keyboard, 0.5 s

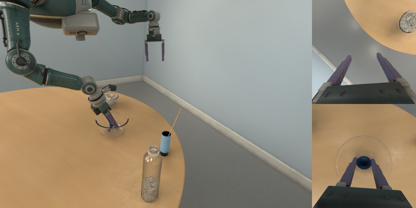R -159 512 775, 33 90 27, 63 0 -78, 43. L 18 300 1152, 11 99 -13, -99 12 6, 80. Camera 569, 3 46 89, 100 -8 0

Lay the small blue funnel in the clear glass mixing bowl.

R> d10 f21 w10 z15
